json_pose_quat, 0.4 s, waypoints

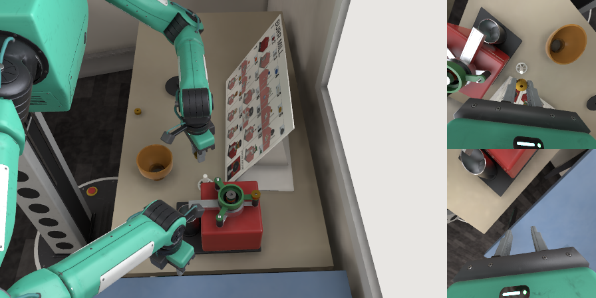R 352 -407 922, 0 -1 -100, 81 -58 0, 41. L 413 -87 927, -1 0 -100, -46 89 1, 22. Base. Camera 457 -802 1887, 2 61 -79, 100 -3 0
{"right": {"position": [0.352, -0.407, 0.922], "rotation": [0.004, 0.889, 0.458, -0.002], "gripper": 0.041}, "left": {"position": [0.413, -0.087, 0.927], "rotation": [0.005, 0.236, -0.972, -0.001], "gripper": 0.022}, "base": [0.000, 0.000, 0.000]}

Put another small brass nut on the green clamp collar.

{"left": {"position": [0.455, -0.160, 0.954], "rotation": [0.004, 0.478, -0.878, 0.001], "gripper": 0.013}}
